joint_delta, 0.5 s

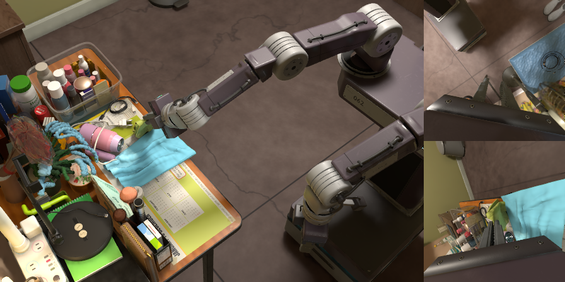R joints 13 76 39 -50 59 12, 597 -491 823, 8 -70 -71, 5 72 -70, 4. L joints -15 56 54 0 70 -36, 550 60 864, 0 0 -100, 77 64 0, 30. Torso joints 579. Camera 1012 257 1905, -38 -43 -82, -76 65 0

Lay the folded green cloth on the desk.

R442526477574533516496 L500500499500500500500
